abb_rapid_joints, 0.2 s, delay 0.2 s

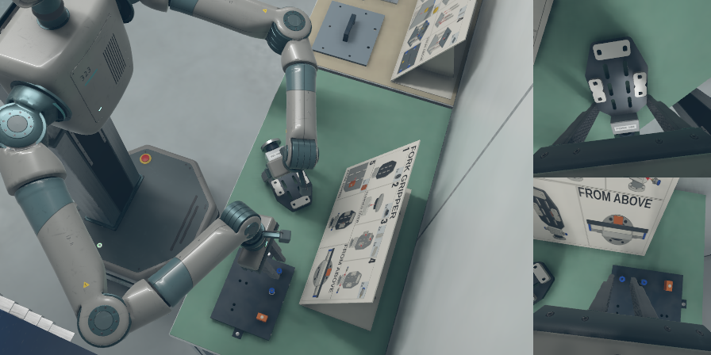R joints 70 43 -80 110 -123 83 66, 648 -220 67, 34 0 -94, 0 -100 0, 36. L joints 74 14 -91 83 -96 101 26, 562 67 18, -25 23 -94, -69 -72 0, 105. Torso joints 763. Base. Camera 770 -591 1415, -16 40 -90, 94 35 -1
T_ROB_R: MoveAbsJ [69.7,43.4,-80.2,109.6,-123.4,82.5,65.9], vmax, fine, tool0;
T_ROB_R: g_MoveTo 35.8;
T_ROB_L: MoveAbsJ [74.1,14.0,-91.0,83.1,-96.2,100.9,26.5], vmax, fine, tool0;
T_ROB_L: g_MoveTo 105.0;
Set_torso [763.3];
Set_base [0.0,0.0,0.0];

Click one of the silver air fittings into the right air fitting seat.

T_ROB_R: MoveAbsJ [67.5,43.0,-82.0,107.6,-126.3,79.1,65.9], vmax, fine, tool0;
T_ROB_L: MoveAbsJ [74.2,14.0,-91.0,83.3,-96.0,101.1,26.6], vmax, fine, tool0;
T_ROB_L: g_MoveTo 95.0;
